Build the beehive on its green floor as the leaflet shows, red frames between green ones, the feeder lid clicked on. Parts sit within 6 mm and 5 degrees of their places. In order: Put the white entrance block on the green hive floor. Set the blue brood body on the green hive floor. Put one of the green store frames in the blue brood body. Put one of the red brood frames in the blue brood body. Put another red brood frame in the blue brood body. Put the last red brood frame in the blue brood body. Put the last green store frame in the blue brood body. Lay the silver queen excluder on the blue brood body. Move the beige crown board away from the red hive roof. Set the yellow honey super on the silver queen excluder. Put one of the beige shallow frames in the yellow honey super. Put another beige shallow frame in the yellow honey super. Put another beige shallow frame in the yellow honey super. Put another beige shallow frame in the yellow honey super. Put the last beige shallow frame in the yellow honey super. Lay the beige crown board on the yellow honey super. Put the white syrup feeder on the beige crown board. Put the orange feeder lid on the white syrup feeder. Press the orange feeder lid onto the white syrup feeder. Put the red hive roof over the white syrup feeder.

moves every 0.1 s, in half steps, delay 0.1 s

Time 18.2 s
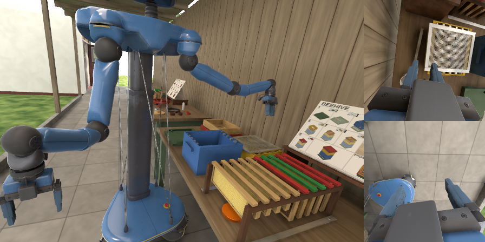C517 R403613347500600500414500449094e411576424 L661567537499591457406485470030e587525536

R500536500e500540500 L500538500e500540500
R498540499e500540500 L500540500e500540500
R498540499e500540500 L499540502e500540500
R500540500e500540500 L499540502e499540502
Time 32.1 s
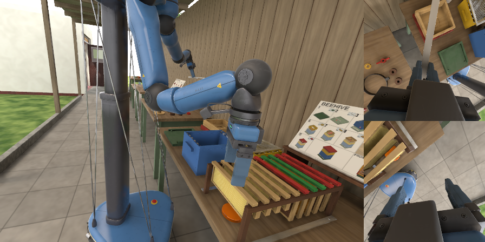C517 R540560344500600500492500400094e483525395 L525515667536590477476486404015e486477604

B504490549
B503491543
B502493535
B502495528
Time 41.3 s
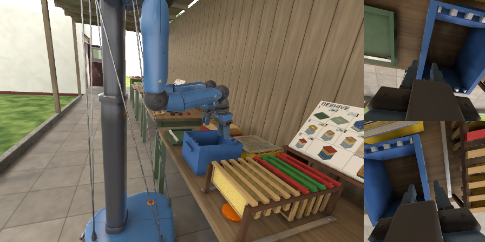C517 R561580455523597508533500405043e476530415 L543579504500600500533500405032e466530520

hold
R500500500
R500502500 L502502500500500500512
R500520500 L502520502
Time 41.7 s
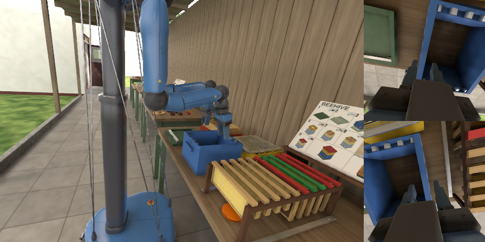C517 R561579455523597508533500405043e476530415 L543579504500600500533500406032e465530520

R500542500500498502500 L500544504
R498552500 L498558504500500498500
R500554500500500500500 L500560502
R500548500 L500550500
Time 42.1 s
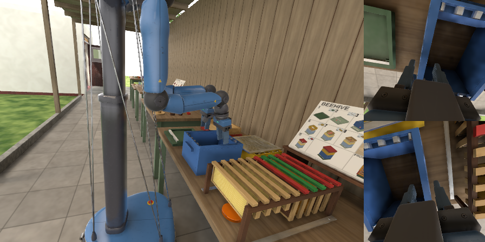C517 R561587455522597508533500406043e476530415 L543588504500600500533500406044e465530520

R500538500 L500538500
R500522500 L500522500
hold
hold
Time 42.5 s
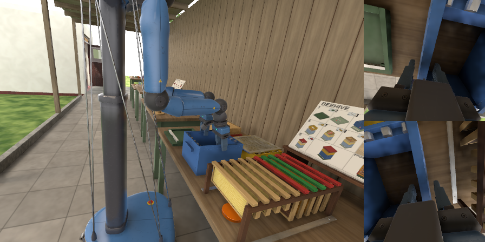C517 R561596455522597508533500406043e476530415 L543596504500600500533500406044e465530520

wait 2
R500500500500500500460 L500500500500500500460
R500500500500500500460 L500500500500500500460
R500498500500500500460 L500500500500500500460
R500498500500500500460 L500500500500500500460
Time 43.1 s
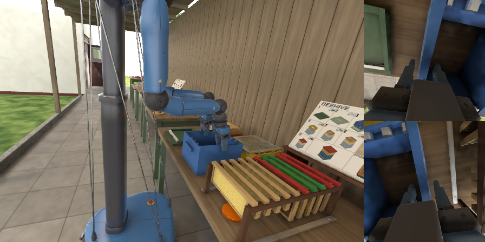C517 R561596455523597508533500406040e476530415 L543596504501600500533500406041e465530520

hold
R498500500
R498492500 L500490498500500500500
R498470500 L500468498
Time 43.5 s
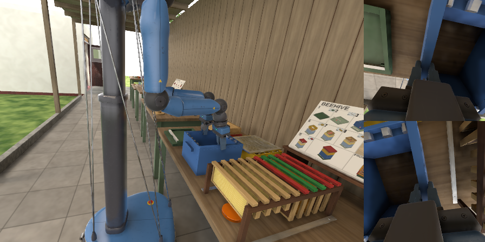C517 R561596455522597508533500406018e476530415 L543596504500600500533500406018e465530520

R498444504500498500500 L496444500500498500500
R489428511500494498500 L481428506500494498500
R483428524500488498500 L463428514500488498500
R485446540500476498500 L448446522500478498500
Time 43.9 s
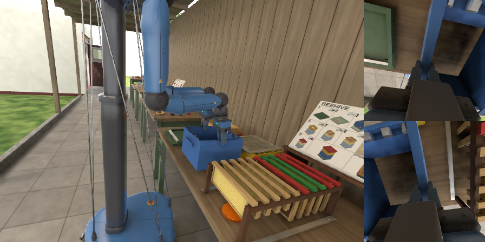C517 R560584456522597508536500407018e475530415 L540585505500600500536500407018e460530521

R494464549502470500500 L448466522500470498500
R505480544502472500500 L464482518500474500500
R512488531502480500500 L483490510500482500500
R508494513 L494496503500490500500
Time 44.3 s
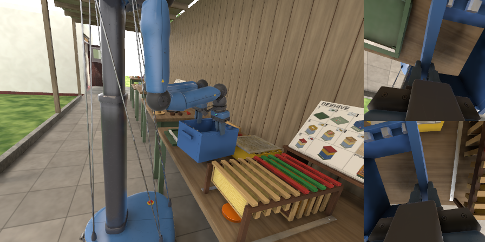C517 R559578465520597512553499415018e480530418 L531579510501600500553499415018e452530522

hold
hold
L498494498
B500500502
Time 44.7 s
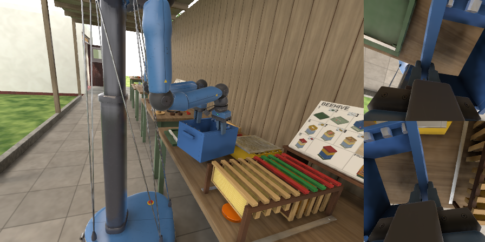C517 R560578466520597513555500417018e480530418 L531580510501600500556499417018e451530522

B501500509
B502500520
B503499532
L500494500 B505499543
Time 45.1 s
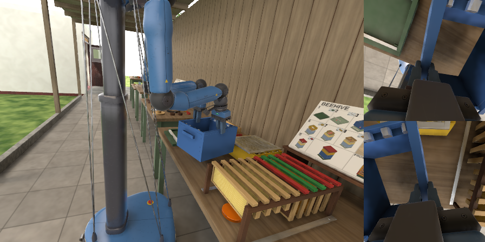C517 R561578469520597514558500418018e482530419 L529579512501600500558499419018e450530522

L500492500500500500500 B506499553
L500494500 B507500561
B507500567
B508500572
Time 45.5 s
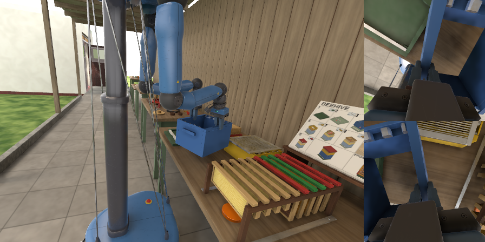C517 R561578490517597517572500430018e494530427 L522579527500600500572500430018e442530522

B508499575
B508499576
B507499574
B507499571
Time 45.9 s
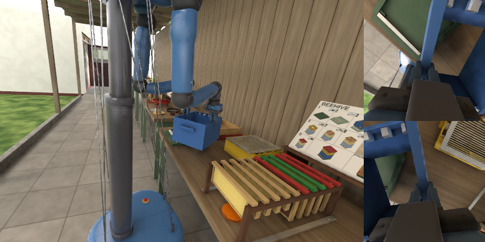C517 R555578517512597520586500449018e505530440 L510579543500600500586500449018e432530520

B507499565
B507500559
B506500551
B504499542
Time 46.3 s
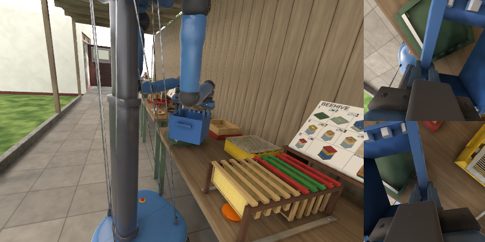C517 R547578535508597522594500465018e510530449 L497579553500600500594500465018e426530517

B503499531
B502500519
R498494496
hold
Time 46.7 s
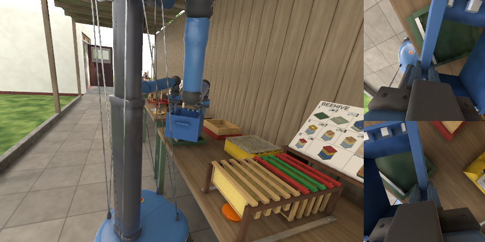C517 R541578545506597523597500475018e513530455 L490579558500600500597500475018e423530515

hold
hold
hold
R505494521500488500500 L502496501500488500500
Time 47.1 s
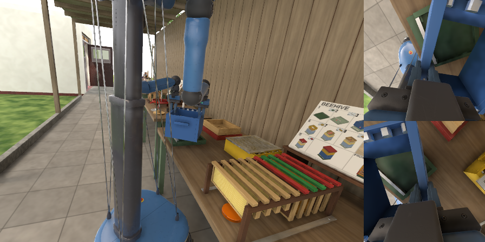C517 R541578545506597523597500474018e513530455 L490579558500600500597500474018e423530515

R512494542500476500500 L504498501500476500500
R515496556500470500500 L506498502500470500500
R510498563502468501500 L508498503502468501500
R508498566502466501500 L508498503502466501500
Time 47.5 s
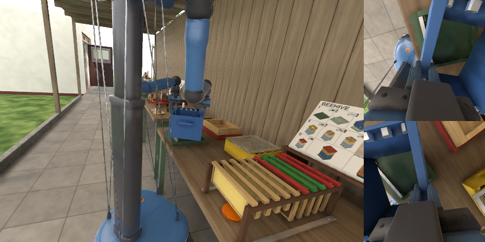C517 R544578555502597524600500492018e516529463 L491579558500600500600500493018e423530515

R503498566500466500500 L509500501500466500500
R500498563500466500500 L509500501500466500500
R497500561500466500500 L507500500500466500500
R494500551500472500500 L506502502500472500500
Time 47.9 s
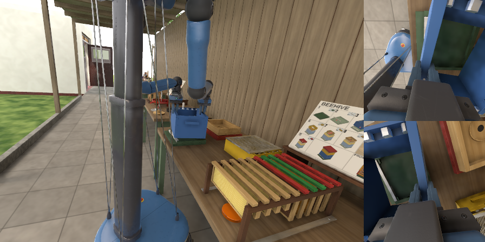C517 R545580571495597523597500522018e522524481 L493581559500600500597500523018e425530517

R493500539500478500500 L506502502501478498500
R495498521 L503498499502488501500
R498494503499496502500
R498494496
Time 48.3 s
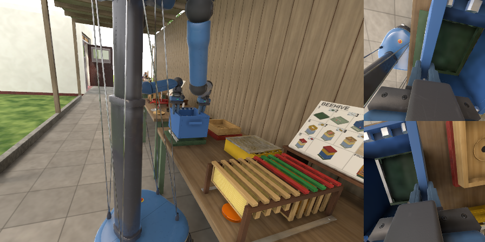C517 R544581577492597523595500533018e523521487 L494582559500600500595500533018e426530517

R498494496500500500500 L498496499
hold
R498496499 L498498499
R498510499 L500510500500500500500
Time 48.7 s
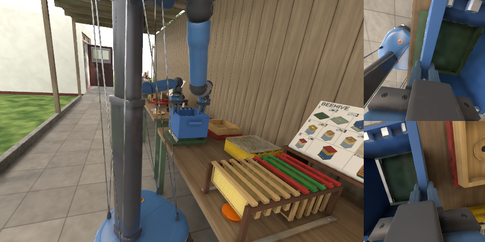C517 R544581577492597523595500532018e523521487 L494582559500600500595500532018e426530517

R498522499 L500522500
R498520499 L500520500
R498512499 L500512500
R498506499 L499508497
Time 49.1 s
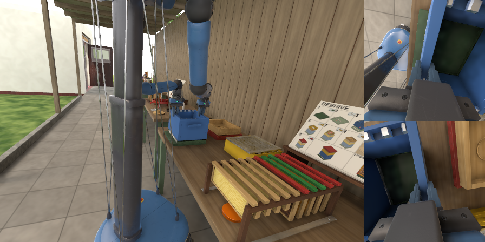C517 R544585577492597523595500532018e524521487 L494586559500600500595500532018e426530517

R498502496 L499504497
hold
R498498499
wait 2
R500494500 L500496500
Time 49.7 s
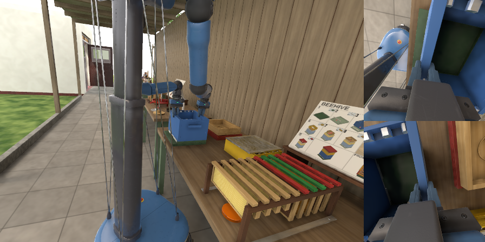C517 R544587577492597523595500532018e524521488 L494588559500600500595500532018e426530517

hold
hold
R499494497
R498500499500500500518 L498500499500500500518
R498500499
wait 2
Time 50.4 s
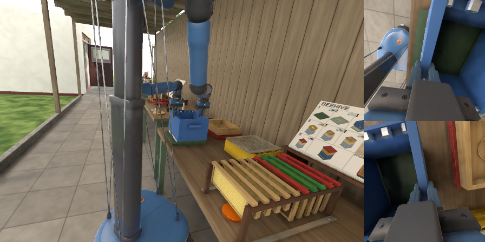C517 R544587577492597523595500532018e524521488 L494588559500600500595500532018e426530517

hold
hold
R501496498 L501496498
R499474497 L501474498
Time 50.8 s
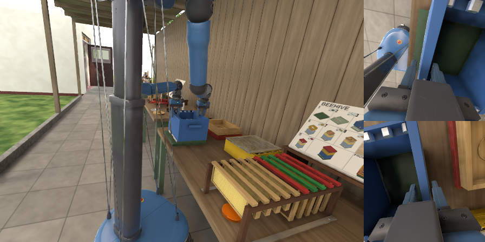C517 R544587577492597523595500532036e524521488 L494588559500600500595500532036e426530517

R499446497 L500446500
R507424490500506500500 L498446499503502499500
R516414477500514500500 L498462499502504501500
R533418452503530499500 L498474499503510502500
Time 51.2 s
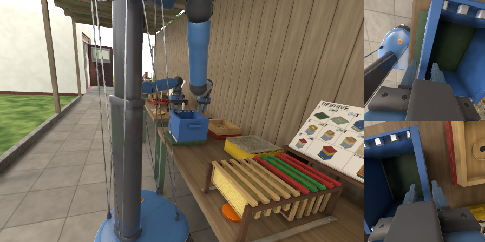C517 R545574575493597523596500529036e523522485 L494578559500600501595500531036e426530517

R552428429503546499500 L499478502506516502500
R564444411503556499500 L498480499509520501500
R571458401504560498500 L500482500510522502500
R571468394502562497500 L499484502510524502500
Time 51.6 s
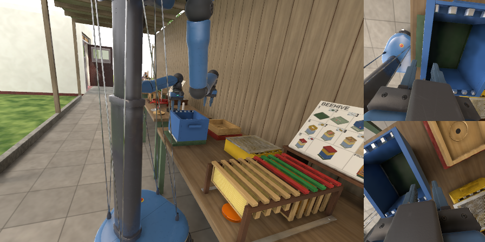C517 R555560562501596527600499500036e523526476 L493574559499600505598499521036e426530517

R571478394502564497500 L499486502510524502500
R568486394502564497500 L499488502512526501500
R566490390501564498500 L499488504510526500500
R566494387499564497500 L499490504510526500500
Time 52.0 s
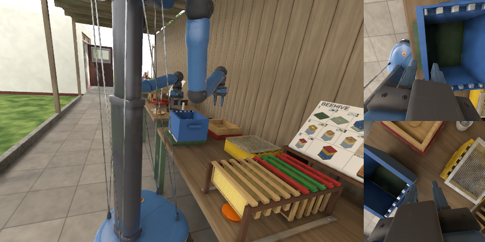C517 R572554536517595525586498449036e519529460 L493570560500599515600500500036e423530516

R566500387501564496500 L501488503513528499500
R565504385501564496500 L502488504511528498500
R562506382501564496500 L502490504511528498500
R560508381499564494500 L502490504512530496500
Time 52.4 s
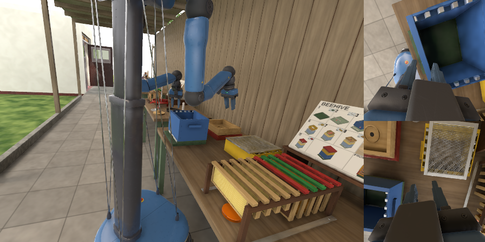C517 R586554511529595514552497415036e515530452 L494568561505597522598500479036e420530514

R559510380499564494500 L502488504513532495500
R554514379498564496500 L504488505513532495500
R553518378498564496500 L504490505513532495500
R551520377498564496500 L504490505512532494500
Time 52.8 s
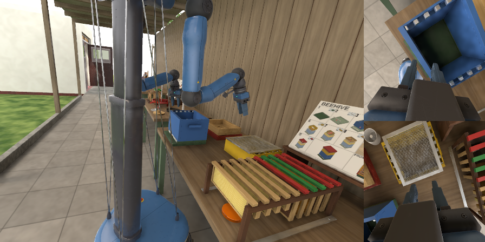C517 R598556484535594499507496400036e513530450 L494566562515594530589500455036e414529512

R547522377498562496500 L505490506510532492500
R545524375499562494500 L507488505511534491500
R542528376499560494500 L507488505511536491500
R537530377498560496500 L505488506511536491500
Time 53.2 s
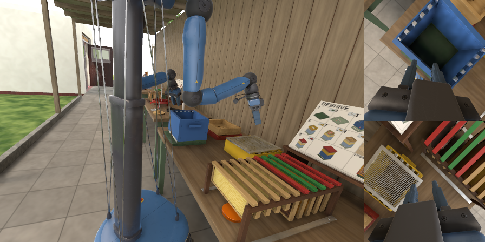C517 R608560461533593484466497406036e514530450 L495564563527591532577499436036e410528509

R532532376498560496500 L507488505511538488500
R529536377498558496500 L508488506511538488500
R525538376499556497500 L508488506509540487500
R520542380498552496500 L508488506509540484500
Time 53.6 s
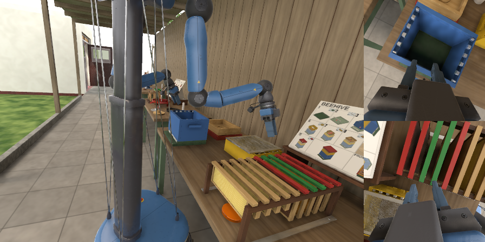C517 R615569430524592469425498434036e524529449 L497561564545585528552500415036e406526502

R513544383498550496500 L508486506509540484500
R507540402499542497500 L507488505506536487500
R502532426499530497500 L505492503504528491500
R500520458499516497500 L503496502502516494500
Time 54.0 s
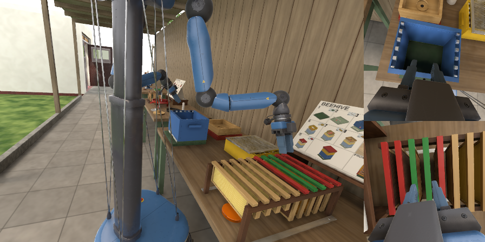C517 R618576409515592463408499461036e530528445 L499558565560578518529500404036e409526498

R497506486498504499500 L502498501
L500498500500502500500
hold
R500500500
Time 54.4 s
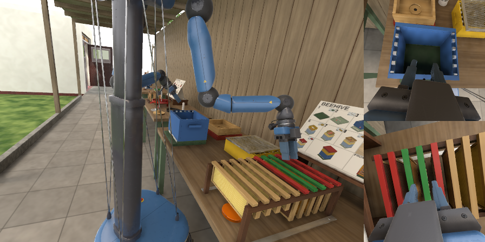C517 R618579404513591462406500467036e532528444 L499558565563577514521500402036e411526498

R501502498500500500497 L500500500
R502520501
R501544503
R501556503
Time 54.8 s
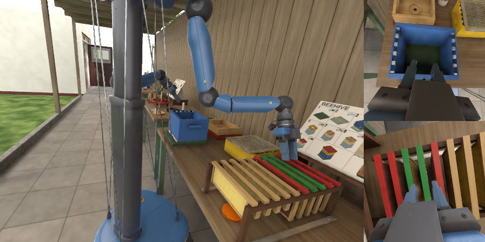C517 R618582404513591461406500467035e532528444 L499558565563577514521500402036e411526498

R499558502
R500548500
R500536500
R500520500
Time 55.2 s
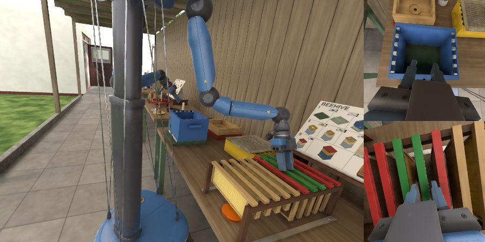C517 R618593404513591461406500467033e533528444 L499558565563577514521500402036e411526498

hold
R500500500
hold
R500500500500500500467
hold
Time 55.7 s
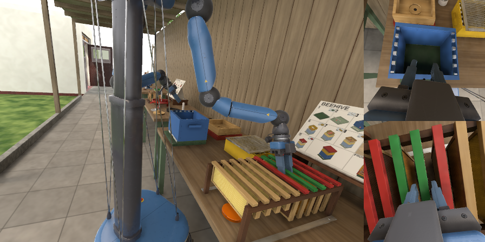C517 R618596404513591461406500467033e533528444 L499558565563577514521500402036e411526498

hold
hold
hold
hold
R500498500
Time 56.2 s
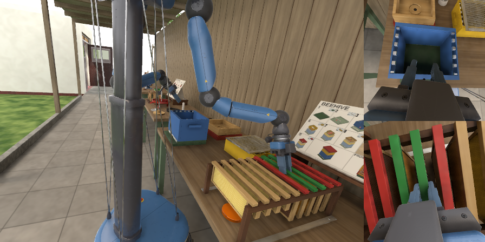C517 R618596404514591461406500467019e533528444 L499558565563577514521500402036e411526498

R500478500
R500452500
R499418502
R498392499
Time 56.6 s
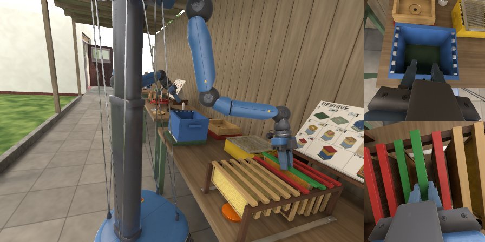C517 R618589404513591462406500467019e532528444 L499558565563577514521500402036e411526498

R498380499
R500378500
R501384503
R502396508500496500500
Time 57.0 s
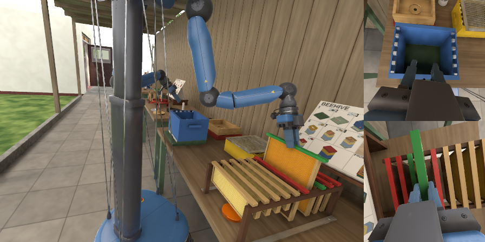C517 R618560405514591462406500467019e534527444 L499558565563577514521500402036e411526498

R498420538500478500500
R498444574500458500500
R489468600500444500500
R485482613500438500500
